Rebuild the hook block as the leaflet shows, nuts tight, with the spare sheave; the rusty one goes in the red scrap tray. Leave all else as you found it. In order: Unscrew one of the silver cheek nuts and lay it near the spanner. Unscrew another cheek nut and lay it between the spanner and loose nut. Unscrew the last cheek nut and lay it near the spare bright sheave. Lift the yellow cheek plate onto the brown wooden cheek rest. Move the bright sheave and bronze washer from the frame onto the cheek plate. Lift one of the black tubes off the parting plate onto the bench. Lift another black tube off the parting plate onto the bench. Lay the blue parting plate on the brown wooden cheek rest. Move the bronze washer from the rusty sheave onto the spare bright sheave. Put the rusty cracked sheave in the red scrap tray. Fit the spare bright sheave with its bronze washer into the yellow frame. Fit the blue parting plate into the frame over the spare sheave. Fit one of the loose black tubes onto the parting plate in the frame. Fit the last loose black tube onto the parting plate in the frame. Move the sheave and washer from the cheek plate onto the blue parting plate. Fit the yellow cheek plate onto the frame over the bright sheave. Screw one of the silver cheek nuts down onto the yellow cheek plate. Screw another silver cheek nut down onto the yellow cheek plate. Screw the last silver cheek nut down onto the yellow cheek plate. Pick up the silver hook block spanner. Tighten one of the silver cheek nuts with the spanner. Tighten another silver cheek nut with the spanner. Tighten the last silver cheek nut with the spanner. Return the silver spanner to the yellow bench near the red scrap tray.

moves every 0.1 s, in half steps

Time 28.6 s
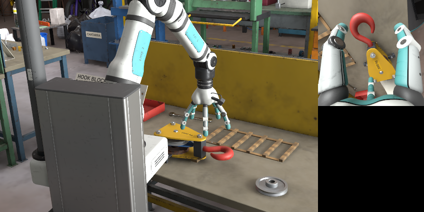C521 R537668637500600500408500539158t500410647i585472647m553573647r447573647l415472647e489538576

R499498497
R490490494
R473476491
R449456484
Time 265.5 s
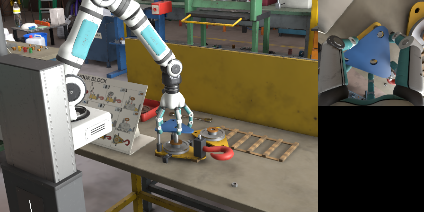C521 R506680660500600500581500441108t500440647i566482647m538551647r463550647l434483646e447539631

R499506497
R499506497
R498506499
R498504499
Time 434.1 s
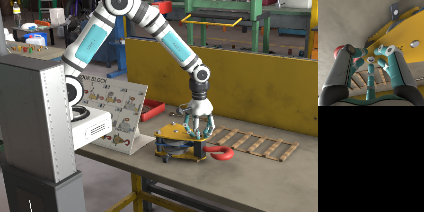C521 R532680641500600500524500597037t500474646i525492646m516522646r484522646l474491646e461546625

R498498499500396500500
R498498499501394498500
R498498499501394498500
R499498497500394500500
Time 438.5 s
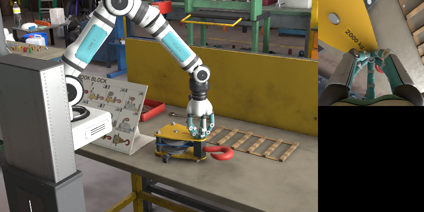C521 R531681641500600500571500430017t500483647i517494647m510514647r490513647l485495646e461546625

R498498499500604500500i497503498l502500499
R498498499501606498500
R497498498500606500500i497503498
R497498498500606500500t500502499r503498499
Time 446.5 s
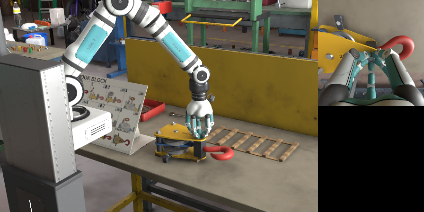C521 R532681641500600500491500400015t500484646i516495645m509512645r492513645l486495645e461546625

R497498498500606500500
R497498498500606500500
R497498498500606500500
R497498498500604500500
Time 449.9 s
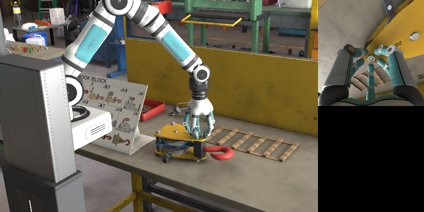C521 R531680641500600500549500587037t500473647i525492646m515521646r485521646l475492646e461546625

R498500499500394500500
R498500499500394500500
R498498499501396498500
R498498499501396498500
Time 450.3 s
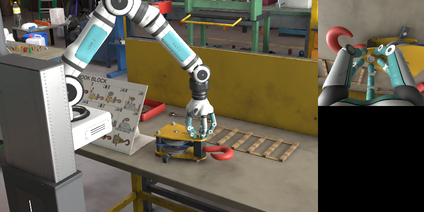C521 R532680641500600500464500593037t500473647i525492646m515521646r485521646l475492646e461546625

R498498499500394500500
R498498499498394499500
R498498499500394500500
R498498499500394500500
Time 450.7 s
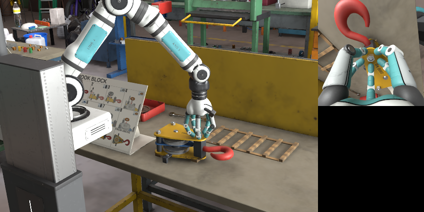C521 R532680641500600500408500540037t500473647i525492646m515521646r485521646l475492646e461546625

R498498499500408500500
R498498499501448498500
R498498499501484498500
R497498498500498500500
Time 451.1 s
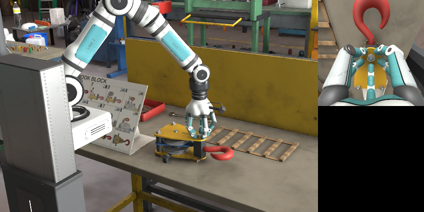C521 R532680641500600500400500498037t500473647i525492646m515521646r485521646l475492646e461546625

hold
hold
R498500499500502500500t500503499i498501500m499499500r501498500l502500500
R498502499500506500500t500507499i495502500m497496500r503495500l505501500
R498504499500512500500t500510500i492503500m495493500r505493500l508502500
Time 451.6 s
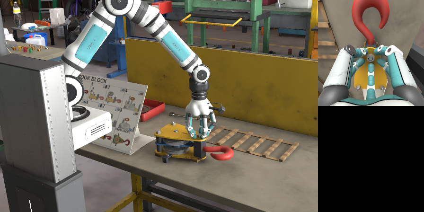C521 R531680641500600500400500500033t500476646i524492646m515520646r485520647l476492646e461546625

R498502499500522500500t500504500i496501500m497497500r503496500l504501500
R498500499500554500500t500504500i495501500m497496500r503496500l505502500
R498498499501586498500t500501500i499500500m499500500r501499500l501500500
R498498499501602498500t500505498i493502497m496494497r504494497l507502497
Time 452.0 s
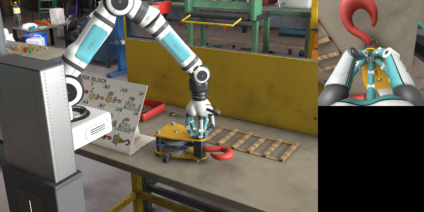C521 R531681641500600500407500538021t500482646i518494647m511515647r489515647l482494647e461546625

R498498499500604500500t500510495i487505492m492489492r508489492l513504492
R498500499500606500500t500513493i483506490m490485490r511485490l517506490
R498498499500606500500i485505491m491488492r509487491l514505492
R497496498500606500500l513504493
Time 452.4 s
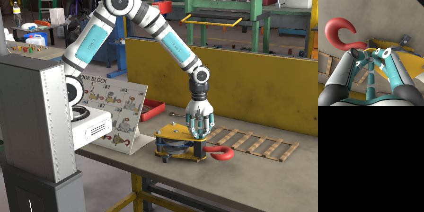C521 R532681641500600500461500592015t500484646i515495645m509513645r491512645l485495644e461546625

R497498498502606501500m492488492
R497498498502606501500
R497496498500606500500
R498496499500604500500
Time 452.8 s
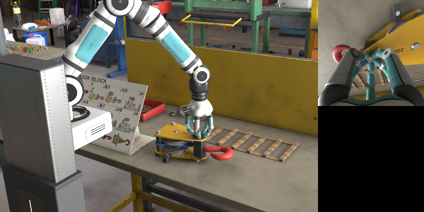C521 R532681641500600500538500593015t500484646i515495645m508513645r491512645l485496645e461546625

R498496499500604500500
R497496498500606500500
R497496498500606500500
R497496498502606501500
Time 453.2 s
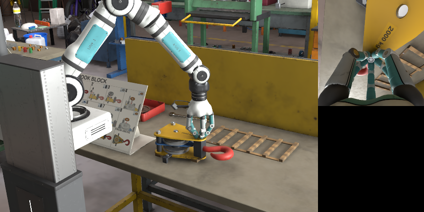C521 R532681641500600500592500539015t500484645i516495645m509513645r491512645l486496645e461546625

R497496498502606501500
R497496498500606500500
R497496498500606500500i485504491m492487491l512503493
R497496498500606500500
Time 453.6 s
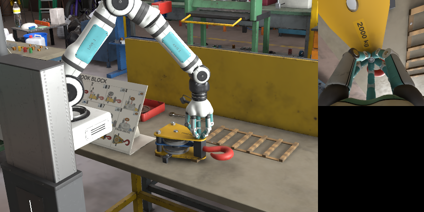C521 R532681641500600500593500462015t500484645i516495645m509513645r492512645l486496645e462546625

R497496498500606500500
R498496499500604500500
R498496499500604500500
R498496499500606500500
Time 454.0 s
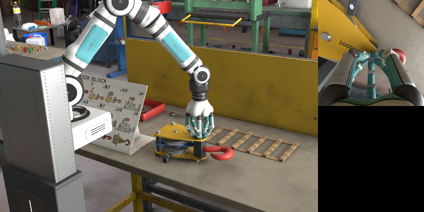C521 R532681641500600500539500408015t500484646i516495645m509512645r492512645l486495645e462546625

R498496499500606500500
R497496498500606500500
R497496498500606500500
R498496499498606499500
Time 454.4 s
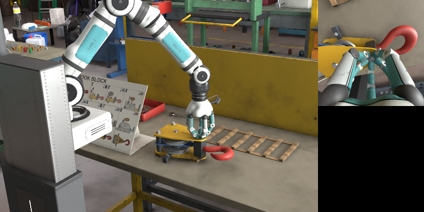C521 R532681641500600501462500407015t500484646i516495645m509512645r492512645l486495645e462546625

R498496499498606499500
R497496498500606500500
R497496498500578500500i484504491m492487491r508488492l512502493
R498496499500536500500
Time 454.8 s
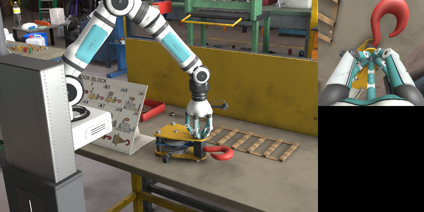C521 R532681642500600500411500454015t500484646i516495645m509512645r492512645l486495645e461546625

hold
hold
R498494499t500508496i488503494m494491494r505492495l508502496
R497490498500496500500t500502499i497501499m498497499r502497499l503501499
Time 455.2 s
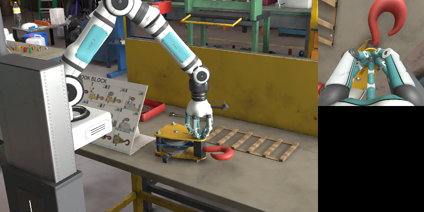C521 R532681642500600500409501458015t500484646i516495646m509512645r492512645l486495645e461546625

R498490499500488500500t500499500i501500500m500501500r500501500l499500500
R498488499500478500500
R498490499500446500500t500500499m501500499r500501499
R498496499500414500500t500499499i501500499m501500499l499500499
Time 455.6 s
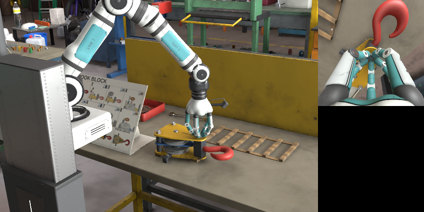C521 R531680641500600501421501439017t500483646i517495646m509513645r491513645l485495645e461545625

R498500499500398500500t500496500i504499500m503503500r497504500l496499500
R498500499498394499500t500492501i508497501m505507501r494507501l491497501
R497500498498394499500r494507501
R497498498500394500500t500495501m503505502l494498502
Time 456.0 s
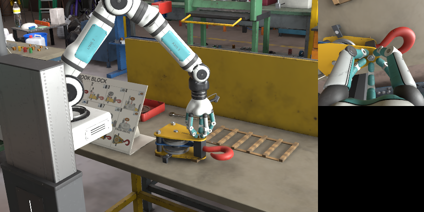C521 R532680641500600500476500403028t500477646i522493646m513517645r488518645l480493645e461545625

R498498499500394500500m502503501r498503501l497499501
R498498499500396500500
R498500499500396500500t500499500
R498498499500394500500l499500500
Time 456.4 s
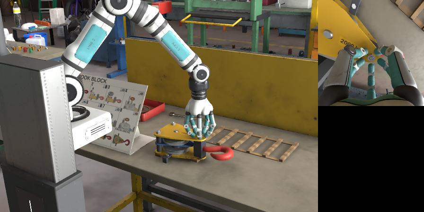C521 R531680641500600500560500420036t500474647i525492646m515521646r485521647l475492646e461545625

R498498499500394500500
R498498499500394500500
R499498497500394500500
R499498497500396500500
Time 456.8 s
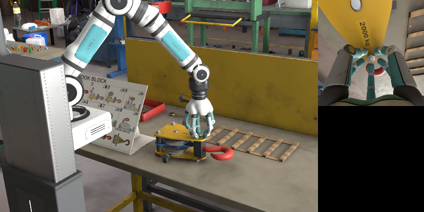C521 R531680641500600500599500486037t500473647i525492646m515521647r485521647l475492646e461545625

R498498499500396500500
R498500499500394500500
R498498499500394500500
R498498499500394500500
